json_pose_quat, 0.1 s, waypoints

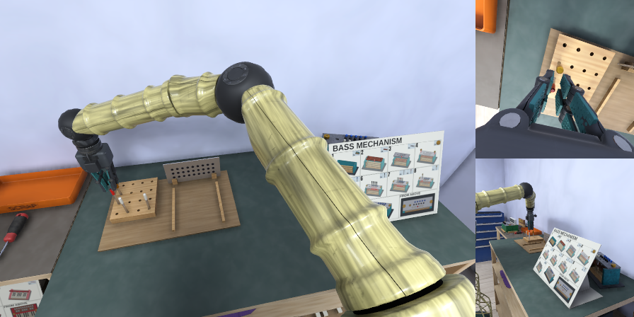R 700 378 128, 1 0 -100, 12 -99 0, 15. Base. Head -5 41. Camera 134 -8 692, 75 -7 -65, -9 -100 0
{"arm": {"position": [0.700, 0.378, 0.128], "rotation": [0.002, -0.998, -0.058, -0.004], "gripper": 0.015}, "base": [0.000, 0.000, 0.000], "head": [-0.091, 0.712]}

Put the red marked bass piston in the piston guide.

{"arm": {"position": [0.700, 0.378, 0.122], "rotation": [0.002, -0.999, -0.054, 0.000]}, "head": [-0.103, 0.711]}
